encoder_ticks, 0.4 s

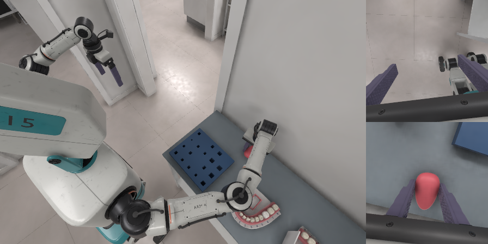R joints 80 43 -78 53 -99 89 -168, 586 -410 884, 0 0 -100, 5 100 0, 49. L joints 124 61 -93 101 112 -113 43, 400 330 1145, 0 0 -100, 0 -100 0, 128. Torso joints 365. Base. Camera 131 -388 1786, 37 35 -86, 62 -78 -5
2956,2538,1156,2650,925,3064,140,49,3454,2747,994,3193,3320,763,2540,128,365,0,0,2048

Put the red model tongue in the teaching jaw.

2995,2545,1163,2663,928,3110,196,44,3454,2747,994,3193,3320,763,2541,128,365,0,0,2048
